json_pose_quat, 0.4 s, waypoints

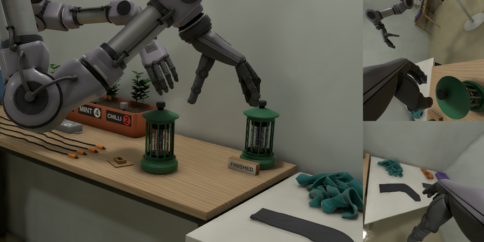R 452 -216 1140, 0 0 -100, 100 0 0, 96, tips 15 -12 123, 26 105 124, 5 106 125, -16 106 122, -40 102 103. L 379 304 1057, 42 0 -91, 1 100 0, 42, tips 15 -18 124, 23 -75 125, 5 -75 125, -13 -76 121, -34 -76 109. Base. Camera 239 -1232 1362, 13 96 -25, 99 -12 4
{"right": {"position": [0.452, -0.216, 1.140], "rotation": [0.000, 0.707, 0.707, 0.002], "gripper": 0.096, "thumb": [0.015, -0.012, 0.123], "index": [0.026, 0.105, 0.124], "middle": [0.005, 0.106, 0.125], "ring": [-0.016, 0.106, 0.122], "little": [-0.040, 0.102, 0.103]}, "left": {"position": [0.379, 0.304, 1.057], "rotation": [0.214, 0.003, 0.977, -0.002], "gripper": 0.042, "thumb": [0.015, -0.018, 0.124], "index": [0.023, -0.075, 0.125], "middle": [0.005, -0.075, 0.125], "ring": [-0.013, -0.076, 0.121], "little": [-0.034, -0.076, 0.109]}, "base": [0.000, 0.000, 0.000]}

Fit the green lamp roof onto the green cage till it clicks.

{"right": {"position": [0.452, -0.217, 1.140]}, "left": {"position": [0.402, 0.285, 1.093], "rotation": [0.209, 0.005, 0.978, 0.001], "ring": [-0.014, -0.076, 0.121], "little": [-0.034, -0.075, 0.109]}}
